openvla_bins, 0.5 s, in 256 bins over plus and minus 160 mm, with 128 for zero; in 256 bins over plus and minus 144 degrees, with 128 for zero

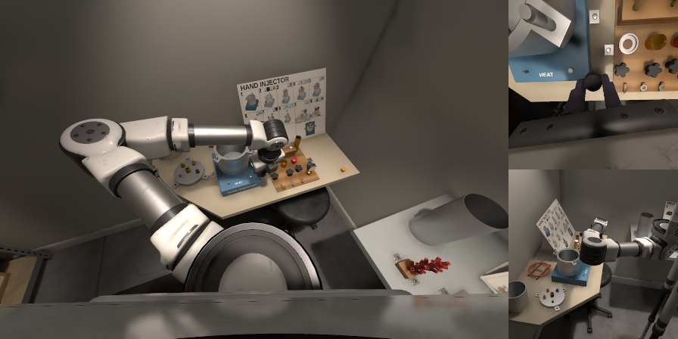R 33 8 645, -8 44 89, 87 -40 28, 28. Base. Head -1 55. Camera 624, 0 -57 -82

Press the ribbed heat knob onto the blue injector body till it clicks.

52 143 117 128 137 141 0 128 128 128 128 128
